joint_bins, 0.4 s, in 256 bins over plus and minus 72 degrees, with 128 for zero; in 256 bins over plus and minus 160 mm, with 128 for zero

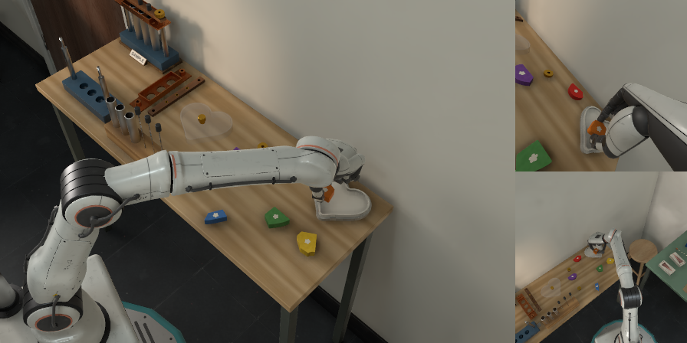R joints 15 20 81 16 65 -80, 717 -57 877, 4 -1 -100, 83 55 3, 17, tips 22 39 176, 22 91 178, 9 64 89, -15 61 79, -31 59 73. Torso joints 263. Base. Camera 180 -701 1968, 30 55 -78, 87 -49 -1

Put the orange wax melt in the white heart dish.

133 152 95 117 177 73 3 128 128 128 128 128 128 128 128 128 128 128 128 128 128 128 128 128 128 128
